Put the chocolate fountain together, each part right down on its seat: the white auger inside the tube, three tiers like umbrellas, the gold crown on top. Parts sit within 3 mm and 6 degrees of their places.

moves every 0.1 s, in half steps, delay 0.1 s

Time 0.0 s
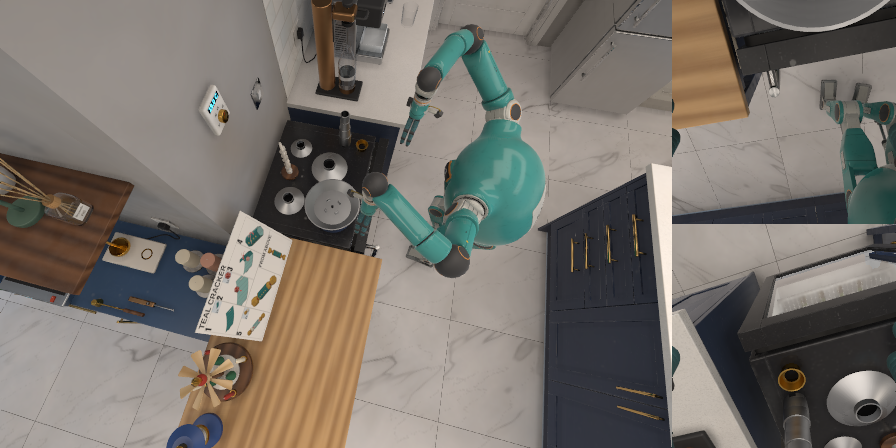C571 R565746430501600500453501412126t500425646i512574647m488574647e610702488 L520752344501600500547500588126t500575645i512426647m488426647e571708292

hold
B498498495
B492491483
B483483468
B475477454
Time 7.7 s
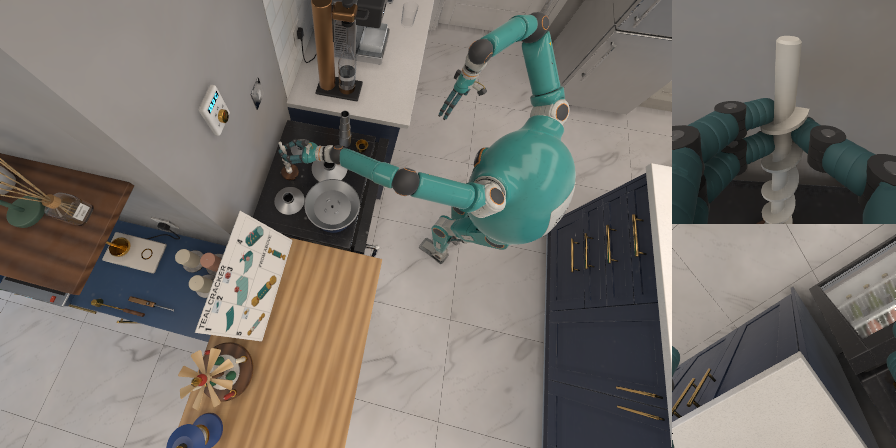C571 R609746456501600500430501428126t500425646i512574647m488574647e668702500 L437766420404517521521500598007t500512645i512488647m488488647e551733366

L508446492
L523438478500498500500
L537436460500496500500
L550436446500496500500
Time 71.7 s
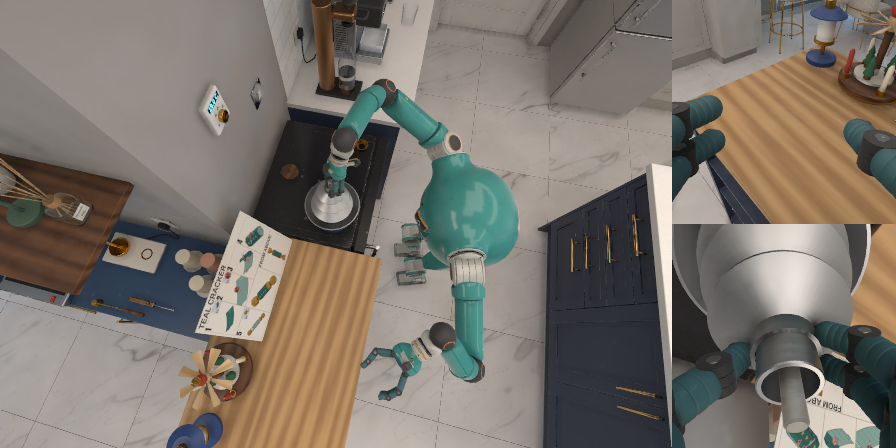C571 R487745367479596484538493408038t500472645i512527646m488527647e533711440 L518744213420533449447501585074t500546646i512455646m488455647e602784216

Rt500505499i500497499m500496499
Rt500499500i500499500m500499500
R498500500t500498500i500501500m500502500
R500498500t500497500i500503500m500503500
R503490503t500496500i500504500m500504500
R505478505t500492500i500508500m500508500
R510462506t500488500i500513500m500513500
R516454508m500511500
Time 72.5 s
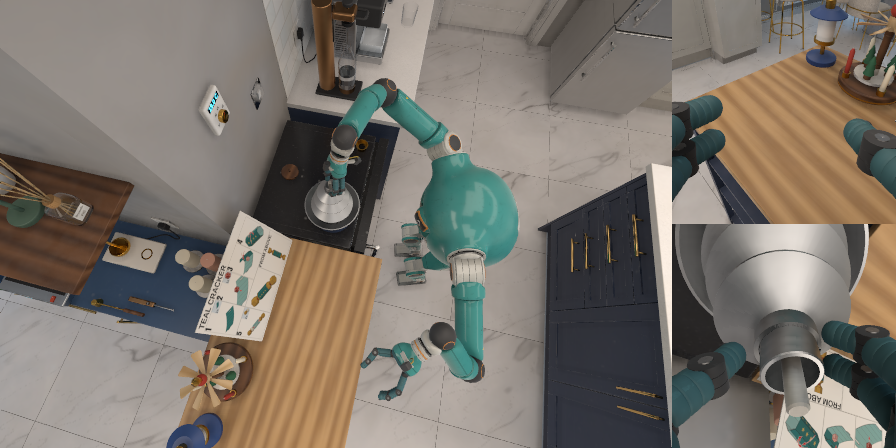C571 R487741368479596484538493408049t500466645i512532646m488533647e533710440 L518744213420533449447501585074t500546646i512455646m488455647e602784216

R530460511t500493500
R544474518498502500500e525482525
R556492535499504502500
R561510553500506502500
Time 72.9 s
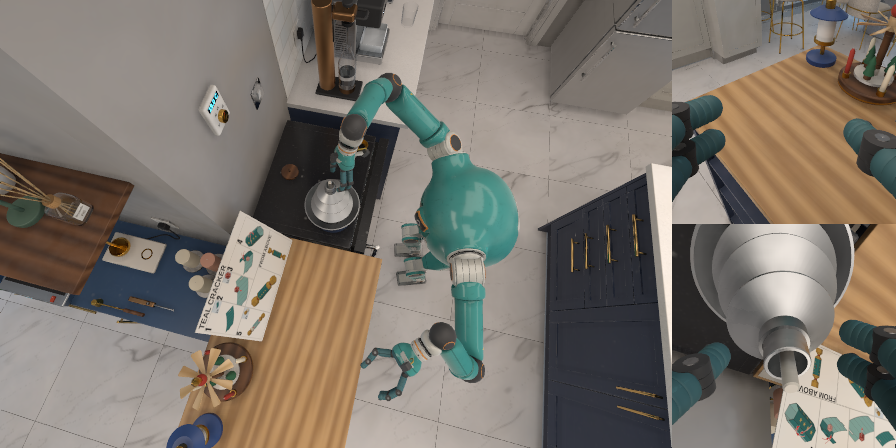C571 R495734371478596483537492407067t500457645i512542646m488542647e537707442 L518744213420533449447501585074t500546646i512455646m488455647e602784216

R558530568500506502500
R553542580500506502500
R546550585500506502500e557532589
R540552585499508502500e562534583
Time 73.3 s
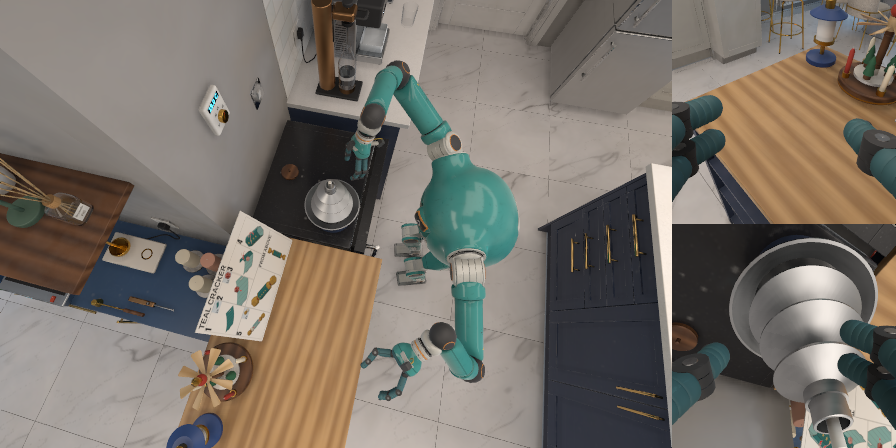C571 R507741387475596485533494406067t500457645i512542646m488542647e546710459 L518744213420533450447501585074t500546646i512455646m488455647e602784216

R536554586499508502500e565542579
R534556586500508502500e572544575
R531560589500508502500
R530558587500508502500
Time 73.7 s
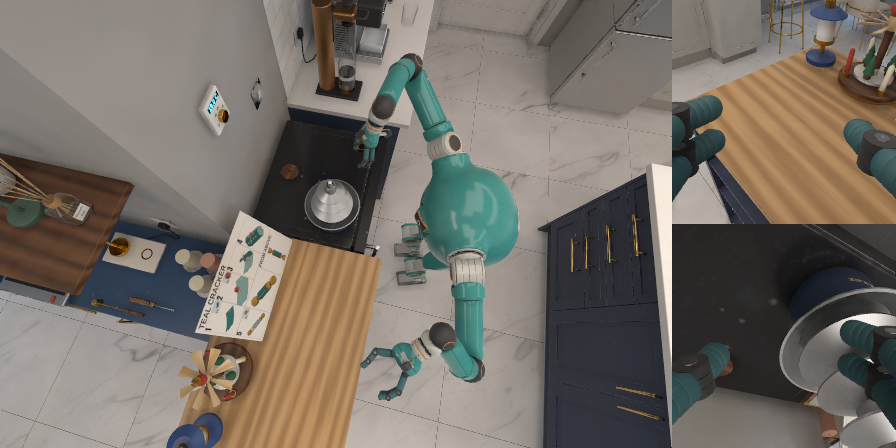C571 R515753405472595486527494404067t500457645i512542646m488542647e561719476 L518744213420533450447501585074t500546646i512455646m488455647e602784216

R530560587500508502500
R528560586501508504500
R528560586501508504500
R528560586500508502500
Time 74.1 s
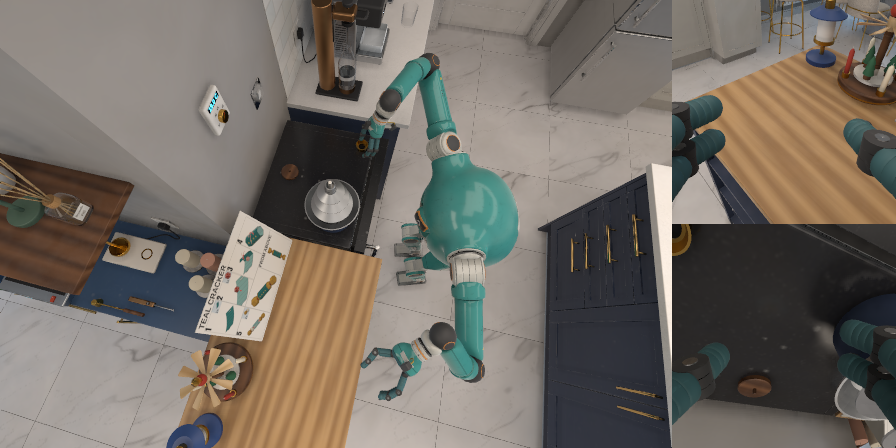C571 R521766424468594487522494403067t500457645i512542646m488542647e581730488 L518744213420533450447501585074t500546646i512455646m488455647e602784216

R530562585500508502500e607546515
R527564584500508502500
R524566579499506504500
R522570573500506502500
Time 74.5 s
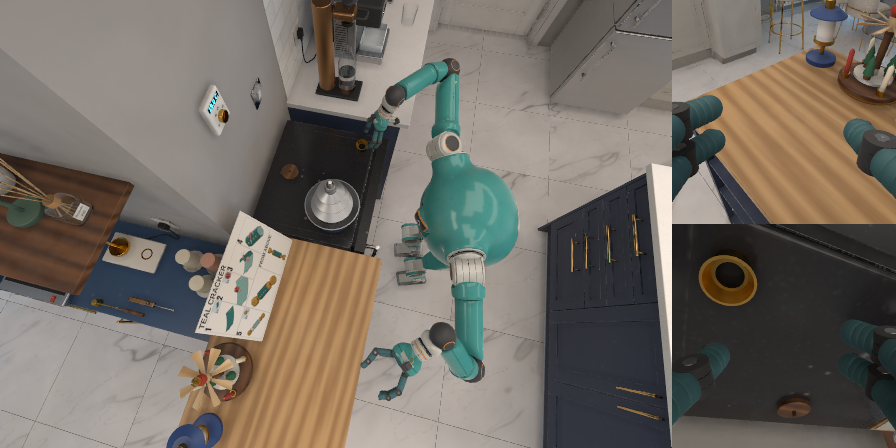C571 R527779442466593488516494402067t500457645i512542646m488542647e604739491 L518744213420533450447501585074t500546646i512455646m488455647e602784216

R512568557500506502500
R501562537e532512494
R492548516
R489532505
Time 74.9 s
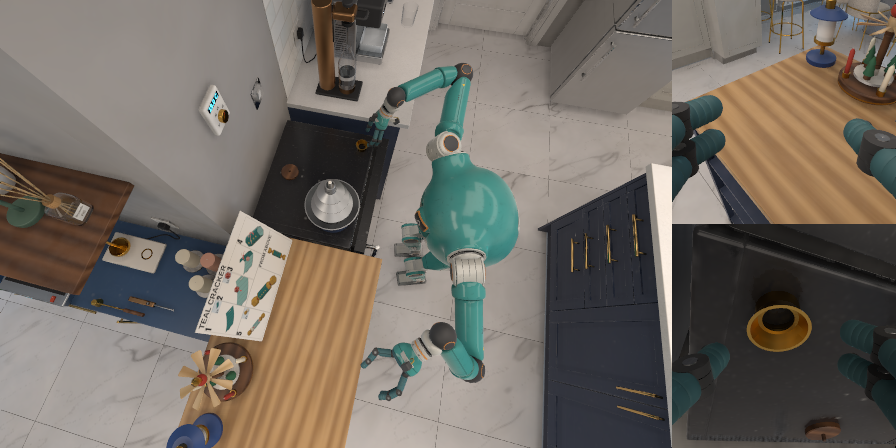C571 R529793453464593489514493401067t500457645i512542646m488542647e618743489 L518744213420533449447501585074t500546646i512455646m488455647e602784216

R492516500
hold
hold
hold
R496506499
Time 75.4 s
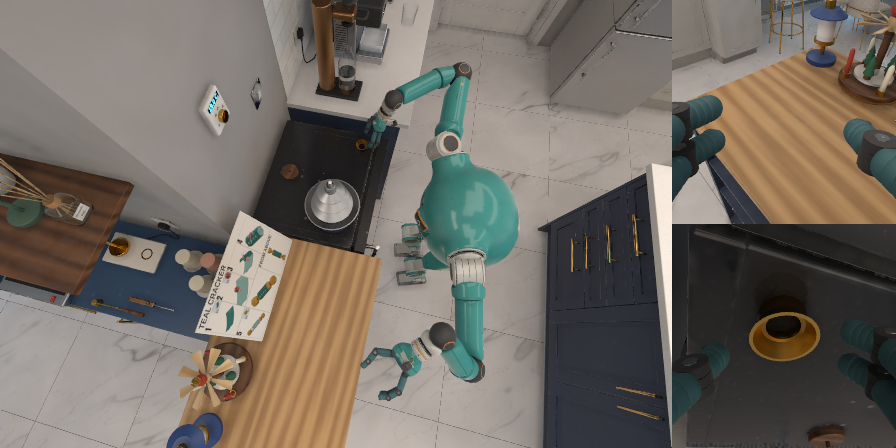C571 R527796453464593489514494401067t500457645i512542646m488542647e617743489 L518744213420533449447501585074t500546646i512455646m488455647e602784216

R487514497
R481524497500502500500
R476530496
R480534495
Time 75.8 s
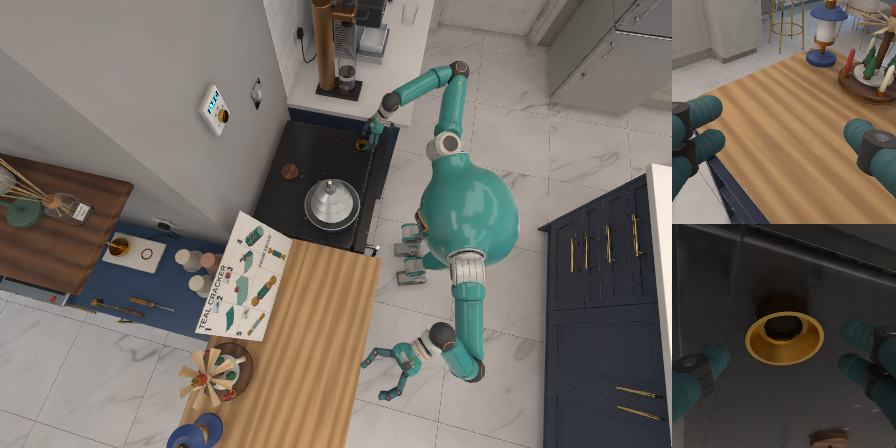C571 R524800452464593489513494401067t500457645i512542646m488542647e614742490 L518744213420533449447501585074t500546646i512455646m488455647e602784216

R487532497t500504500i500496500m500496500
R494528500t500505500i500495500m500495500
R496520499500500502500t500505500
R500512500t500505500i500495500m500495500
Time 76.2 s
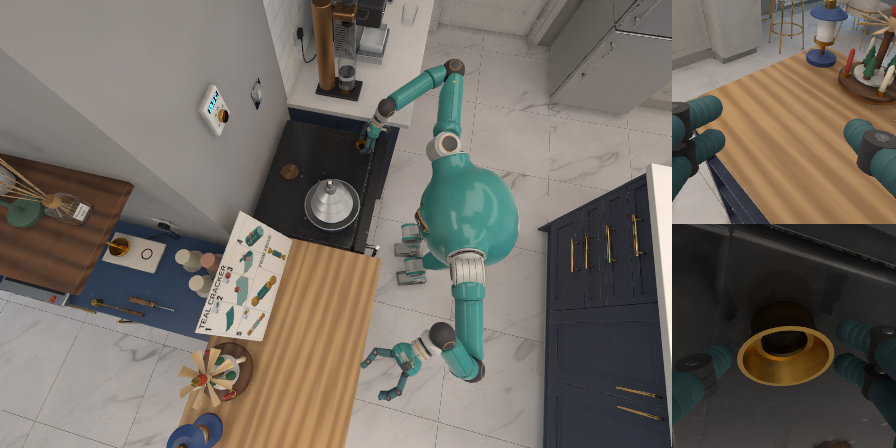C571 R522807452464593489513494401059t500461645i512538646m488538647e609740491 L518744213420533449447501585074t500546646i512455646m488455647e602784216

Rt500505500i500495500m500495500
R500500500t500505500i500495500m500495500
Rt500505500i500495500m500495500
Rt500505500i500495500m500495500
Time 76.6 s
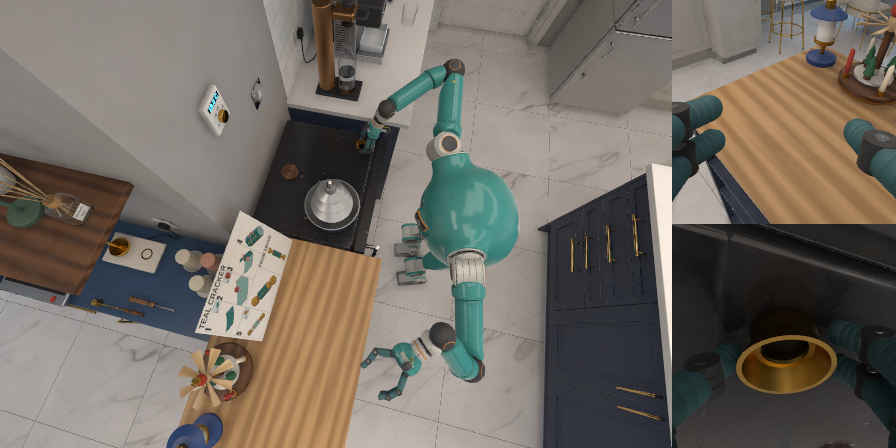C571 R522807452464593489513494401050t500466645i512533646m488534647e609740491 L518744213420533449447501585074t500546646i512455646m488455647e602784216

Rt500505500i500495500m500495500
Rt500499500i500495500m500499500
R500496500t500499500i500495500
R500486500i500495500
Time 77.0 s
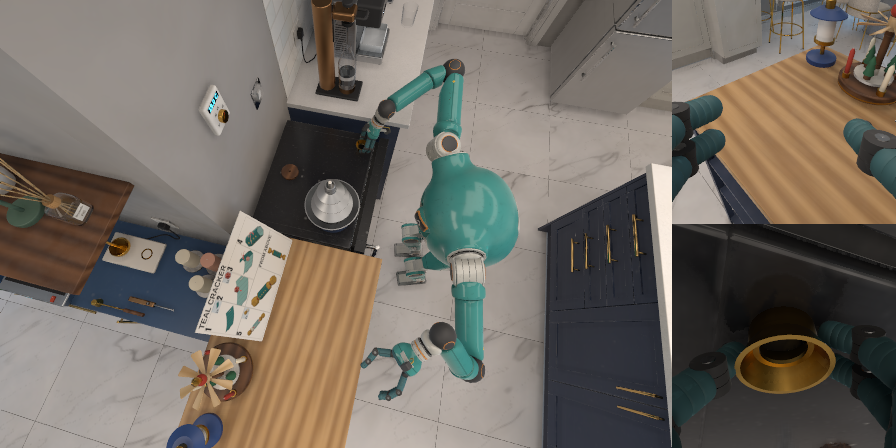C571 R522807452464593489513494401045t500468645i512528646m488532647e609740491 L518744213420533449447501585074t500546646i512455646m488455647e602784216

R498472499i500495500e504508501
R495450487500498500500i500500501e494506501
R489430472500494498500t500505499i500498499m500496499e476500504
R481418455501492498500t500508499i500496499m500494499e452492506
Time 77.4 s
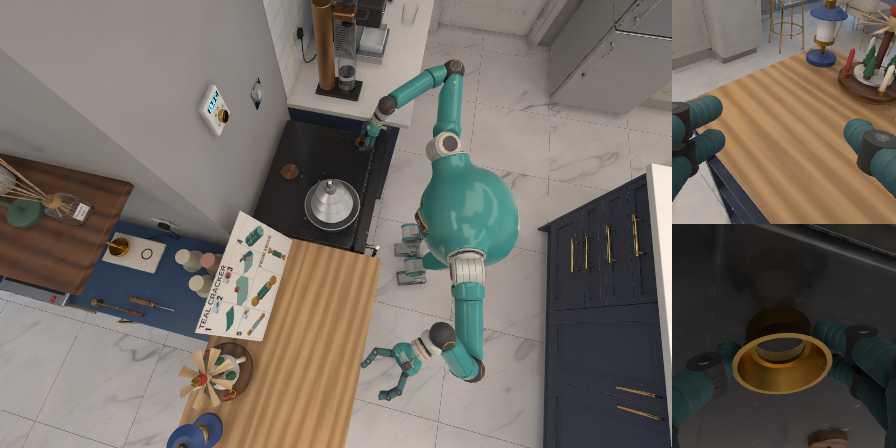C571 R521799450464593489514494401045t500467645i512526647m488531647e609741491 L518744213420533449447501585074t500546646i512455646m488455647e602784216

R476414444501490498500t500510498i500494498m500492498
R474416436500490498500
R471418433500490498500t500509498i500493498m500492498
R470420431500490500500m500492499
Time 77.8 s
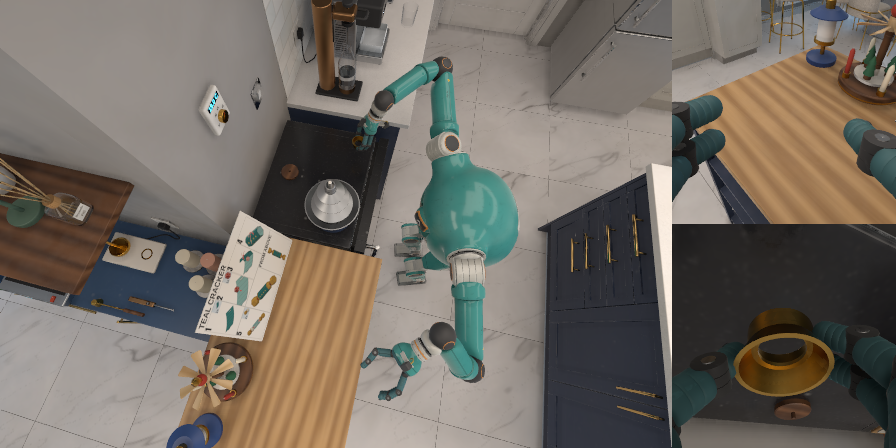C571 R516781438466593487521494402041t500469645i512525646m488530646e596737491 L518744213420533449447501585074t500546646i512455646m488455647e602784216

R472420429500488500500
R472422429500488498500
R472422429500488498500
R472422429500488500500
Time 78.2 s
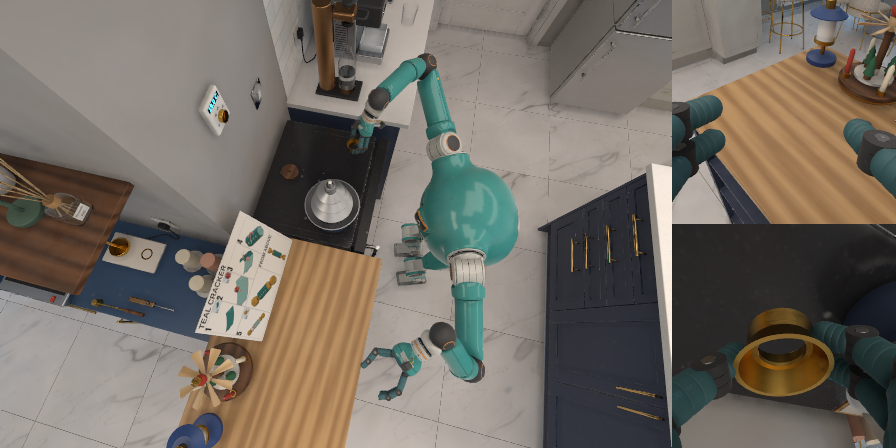C571 R509764422468594485529494404041t500469645i512525646m488530647e578729487 L518744213420533449447501585074t500546646i512455646m488455647e602784216

R472424429500488500500e431452453
R471424427500488498500e435450446
R469424427500488498500e438452441
R469426425500488500500e441456436
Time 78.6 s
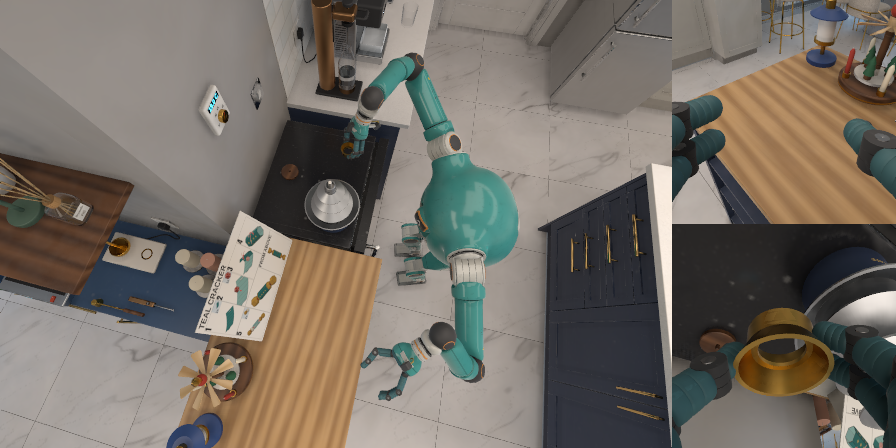C571 R503747407471594482537494407041t500469645i512525646m488530647e562719477 L518745213420533449447501585074t500546646i512455646m488455647e602784216

R471426425500488500500e446456431
R470432423500488500500e448458424
R468432421500488500500e452460417
R465440418500490500500e457462412
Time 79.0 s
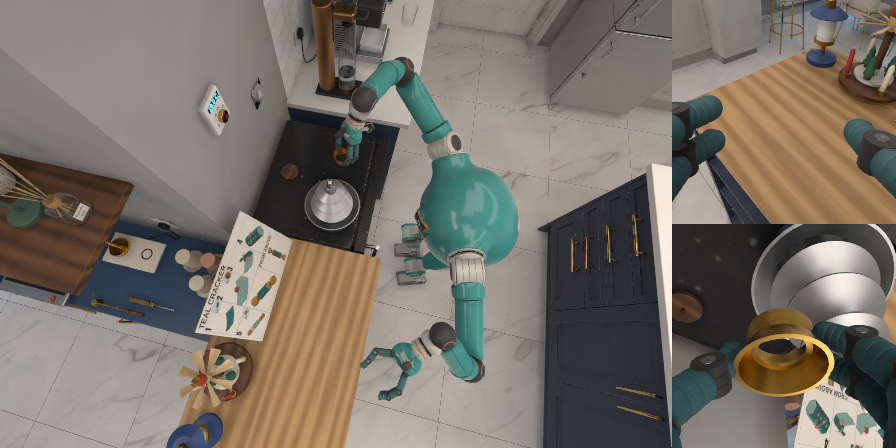C571 R497732390473594480546494411041t500469645i512525646m488530647e550710462 L518744213420533449447501585074t500546646i512455646m488455647e602784216

R465452416500492500500e461468409
R468472421500492500500e468478421
R471496435500494500500
R476522454500496500500
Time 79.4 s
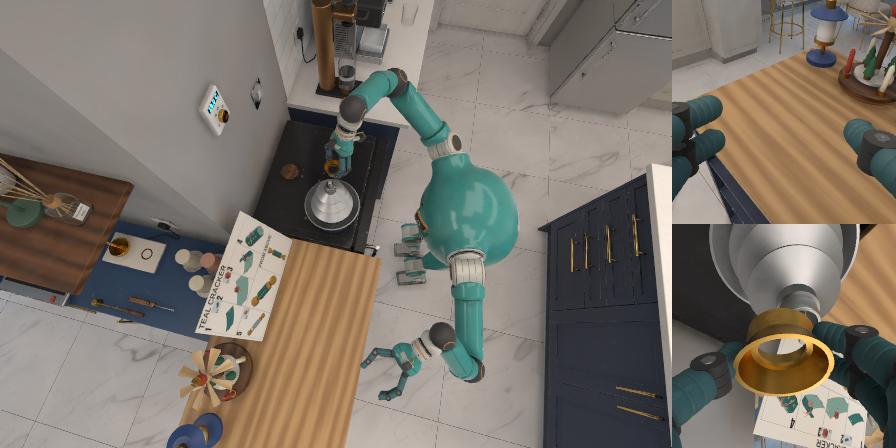C571 R489724371476595479551494414041t500469645i512525646m488530647e539703440 L518744213420533449447501585074t500546646i512455646m488455647e602784216

R482538469500496500500
R492540484
R499530494
R500516500
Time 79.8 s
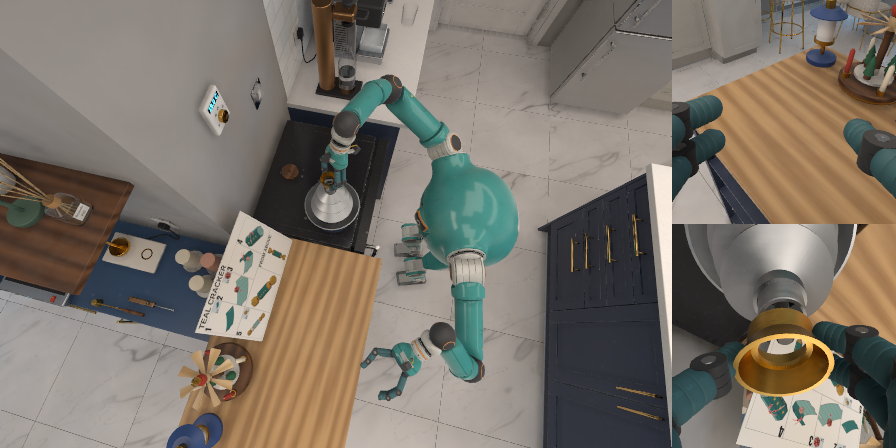C571 R486731367476595478553494415041t500469645i512525646m488530647e537705438 L518744213420533449447501585074t500546646i512455646m488455647e602784216

R500506500
hold
hold
R502502500
R504504499
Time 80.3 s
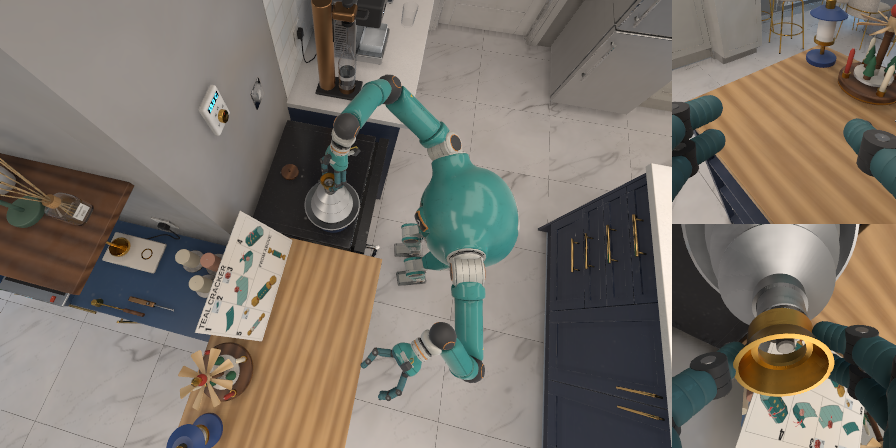C571 R486732367476595478553494415041t500469645i512525646m488530647e536706439 L518744213420533449447501585074t500546646i512455646m488455647e602784216

R504508499499500502500
R502508500
R502508500
R500508500
